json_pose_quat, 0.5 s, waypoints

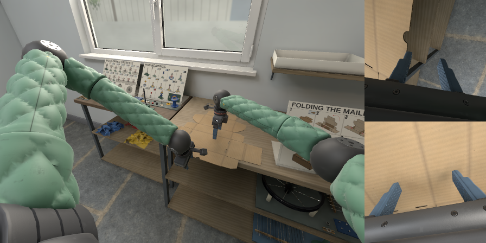R 859 335 793, 0 0 -100, 99 17 0, 94. L 595 355 766, 43 7 -90, -89 -15 -44, 48. Base. Camera 135 60 1326, 69 50 -53, 58 -81 0
{"right": {"position": [0.859, 0.335, 0.793], "rotation": [0.001, -0.645, -0.765, 0.002], "gripper": 0.094}, "left": {"position": [0.595, 0.355, 0.766], "rotation": [0.171, -0.744, 0.629, -0.146], "gripper": 0.048}, "base": [0.000, 0.000, 0.000]}

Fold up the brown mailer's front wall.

{"right": {"position": [0.859, 0.335, 0.771], "rotation": [-0.001, -0.646, -0.763, 0.001]}, "left": {"position": [0.594, 0.355, 0.740], "rotation": [0.172, -0.744, 0.629, -0.146]}}
